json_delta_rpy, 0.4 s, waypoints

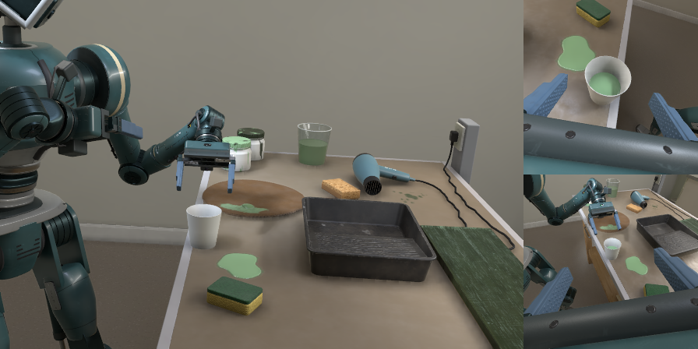R 437 -102 331, -17 91 -37, 92 29 27, 110. L 354 273 126, 49 -65 -58, -80 -60 0, 110. Camera 1249 -824 626, -53 79 -31, 82 57 6

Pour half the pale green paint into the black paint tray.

{"left": {"position": {"x": 7.2, "y": -7.3, "z": -10.2}, "rotation": {"roll": 0.3, "pitch": 0.1, "yaw": 0.0}, "grip": 0.95}}
